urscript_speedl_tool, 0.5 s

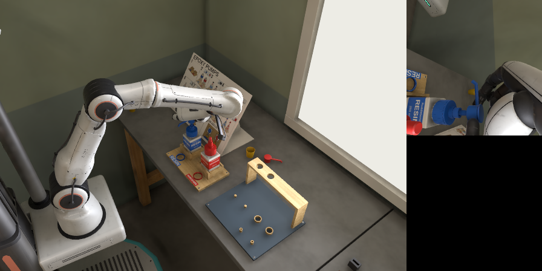R -56 932 1102, -1 76 65, -100 -6 5, 9, tips 24 45 152, 26 87 156, 9 64 89, -15 61 79, -31 60 72. Base. Camera 1942, -1 68 73, 100 1 0

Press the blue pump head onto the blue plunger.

speedl(in_tool([-0.011, 0.000, -0.013, 0.00, 0.00, 0.00]), a=5)
rq_move(255)
set_thumb([0.003, 0.000, 0.002])
set_index([0.000, 0.000, 0.000])
set_middle([0.000, 0.000, 0.000])
set_ring([0.000, 0.000, 0.000])
set_little([0.000, 0.000, 0.000])
set_base([0.000, 0.000, 0.000])
